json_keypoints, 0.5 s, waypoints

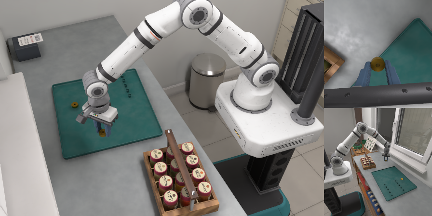R 651 -7 142, 0 0 -100, 71 -70 0, 29. Base. Camera 714 812 1071, -23 -66 -71, -95 32 0
{"arm": {"points": [650.8, -6.9, 261.7, 633.6, 9.8, 141.6, 668.4, -24.4, 141.8]}, "base": [0.0, 0.0, 0.000]}

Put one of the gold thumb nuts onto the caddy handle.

{"arm": {"points": [575.4, 116.5, 293.6, 556.1, 119.7, 173.7, 593.4, 112.7, 173.5]}, "base": [0.2, 0.0, 0.000]}
